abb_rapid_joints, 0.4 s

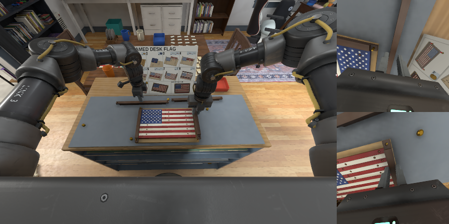R joints 100 17 -123 105 -59 2 -6, 492 -151 85, 0 0 -100, 2 -100 0, 17. L joints 89 14 -110 69 -71 6 58, 605 166 68, 0 0 -100, 100 3 0, 24. Torso joints 794. Base. Head 0 56. Camera 121 0 638, 56 0 -83, 0 -100 0
T_ROB_R: MoveAbsJ [100.2,17.3,-122.5,104.7,-59.0,2.3,-5.7], vmax, fine, tool0;
T_ROB_R: g_MoveTo 16.8;
T_ROB_L: MoveAbsJ [89.4,13.9,-109.8,69.3,-71.1,6.2,58.2], vmax, fine, tool0;
T_ROB_L: g_MoveTo 23.8;
Set_torso [793.9];
Set_base [0.0,0.0,0.0];
Set_head [0.0,56.1];

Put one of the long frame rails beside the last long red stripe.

T_ROB_R: MoveAbsJ [99.4,17.0,-124.0,104.1,-57.5,1.6,-6.0], vmax, fine, tool0;
T_ROB_R: g_MoveTo 0.0;
T_ROB_L: MoveAbsJ [87.0,13.2,-110.6,67.1,-69.2,5.2,57.0], vmax, fine, tool0;
